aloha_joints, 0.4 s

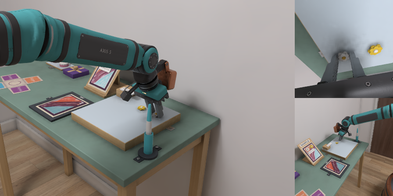R joints -13 14 96 -3 48 8, 842 170 17, 36 4 -93, -12 99 0, 27. Camera 200 -510 514, 60 68 -43, 76 -65 4
[-0.225, 0.240, 1.684, -0.054, 0.845, 0.136, 0.25]

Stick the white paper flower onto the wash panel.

[-0.286, 0.217, 1.661, -0.079, 0.895, 0.208, 0.22]
